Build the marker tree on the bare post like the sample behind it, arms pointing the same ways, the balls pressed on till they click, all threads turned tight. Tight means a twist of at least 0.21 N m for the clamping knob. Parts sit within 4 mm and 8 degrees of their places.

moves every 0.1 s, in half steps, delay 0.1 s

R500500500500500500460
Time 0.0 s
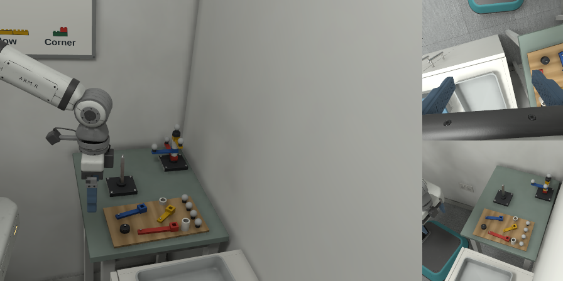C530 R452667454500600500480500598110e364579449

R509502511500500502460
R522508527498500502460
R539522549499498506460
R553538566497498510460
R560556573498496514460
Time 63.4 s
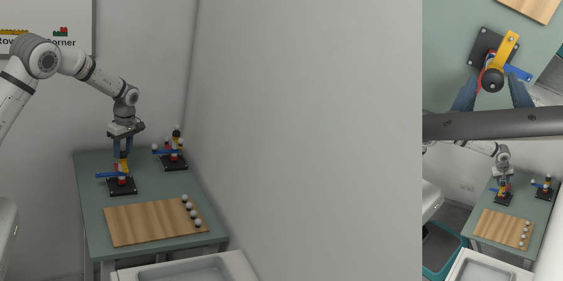C530 R449708568500600500447500415043e404603502

R500500500500406500500
R500500500500450500500
hold
hold
hold
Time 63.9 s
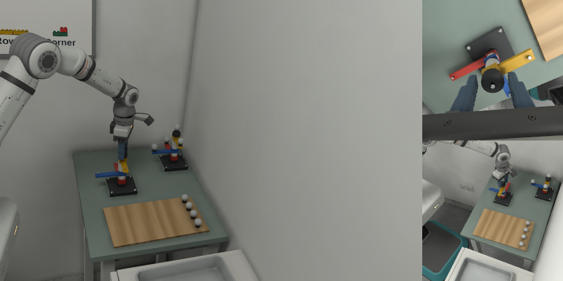C530 R449709568500600500498500400043e404602502

R500500500500500500460
R500500500500500500460
R500498500500500500460
R500498500500500500460
hold
hold
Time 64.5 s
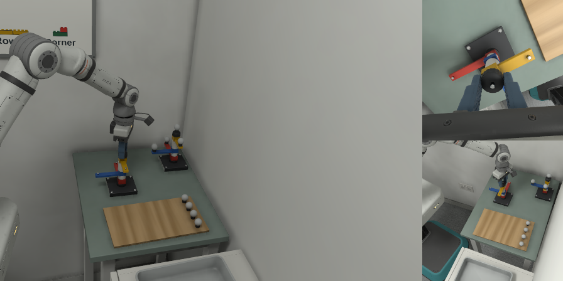C530 R449709568500600500498500400030e404602502

R500500500500526500500
R500500500500570500500
R500500500500604500500
R500500500500616500500
R500498500500618500500
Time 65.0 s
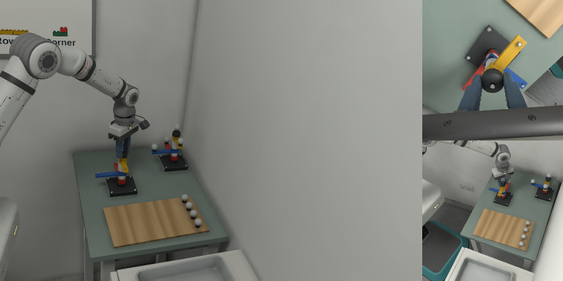C530 R449709568500600500449500414030e404603502

R500498500500618500500
R500498500500618498500
R500498500500620498500
R500498500500620498500
R500498500500618498500
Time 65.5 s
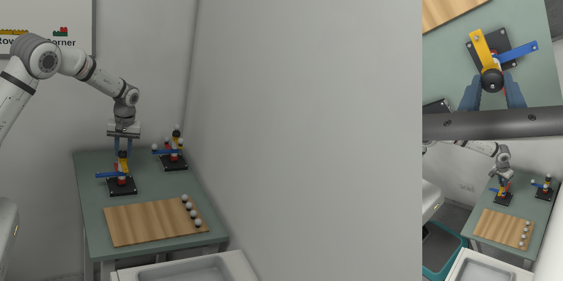C530 R449709568500600500400500502030e404603502

R500498500500618498500
R500498500500618498500
R498498500500618498500
R498498500500618498500
R498498500498618498500
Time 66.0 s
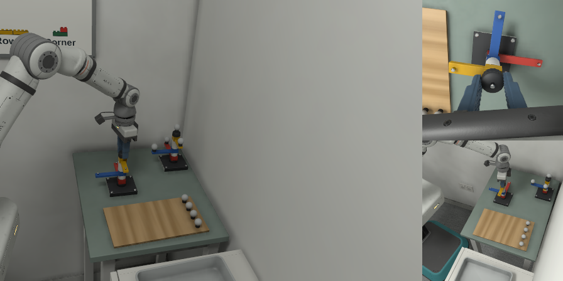C530 R449709568500600501452499588030e404603502

R498498500498618498500
R498498500498618498500
R498498500498618500500
R498498500500618500500
R498498500500618500500
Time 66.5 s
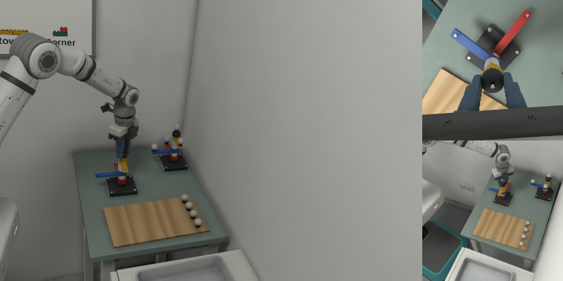C530 R449709568500600500552500586030e404602502

R498498500500620500500
R498498500500620500500
R498498500500618500500
R498498500500618500500
R498498500500594500500
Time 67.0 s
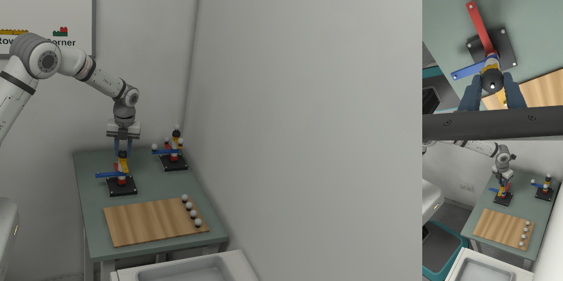C530 R449709568500600500600500498030e404602502

R500498502500548500500
R500498500500514500500
hold
hold
R500498500500500500513
hold
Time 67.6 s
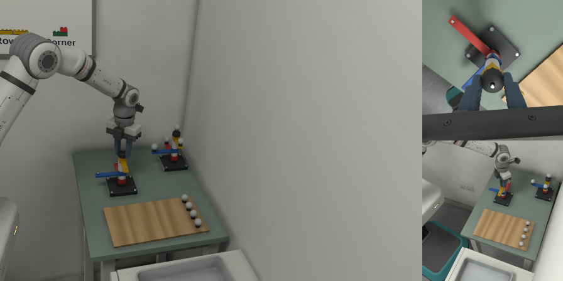C530 R449709568500600500594500466030e404602502

hold
hold
hold
hold
R498500500498474500500
R500500500500430500500
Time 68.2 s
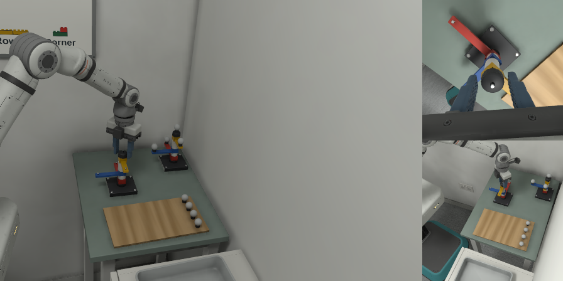C530 R449709568500600500594500466043e404602502

R500500500500396500500
R500498500500384500500
R498498500500382500500
R500500500500382500500
R500500500500382500500
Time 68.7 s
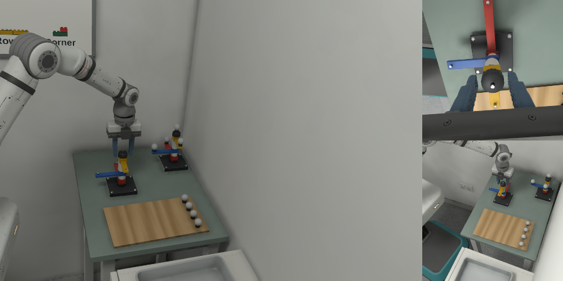C530 R449709568500600500588500547043e404602502

R500500500500382502500
R500500500500382502500
R500500500500382500500
R500500500500382500500
R500500500500382500500
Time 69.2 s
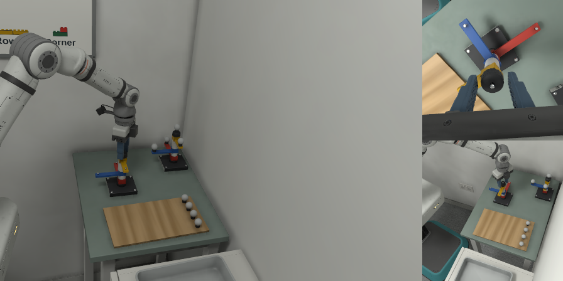C530 R449709568500600500504500600043e404602502

R500500500500382500500
R500500498500382500500
R500500500500380500500
R500500500500382500500
R500500500500382500500
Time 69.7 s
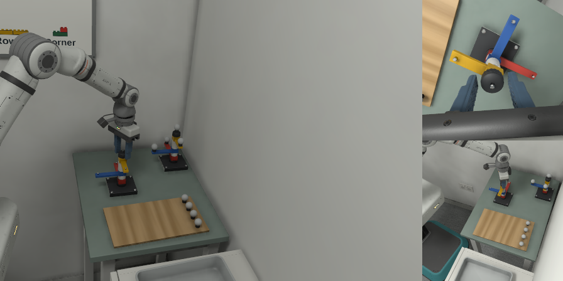C530 R449709568500600500415500553043e404602502

R500500500500382500500
R500498500500382500500
R500500500500382500500
R500500500500382500500
R500500500500382500500
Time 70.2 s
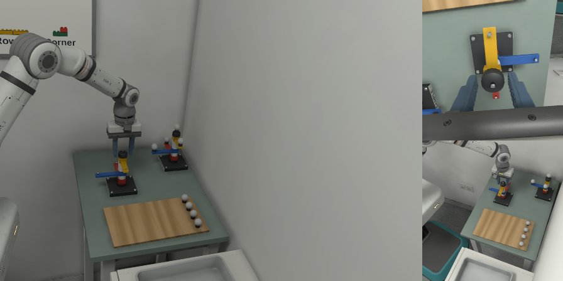C530 R449709568500600500412500453043e404603502

R500500500500382500500
R498500498500382500500
R498500498500406500500
R500498500500450500500
hold
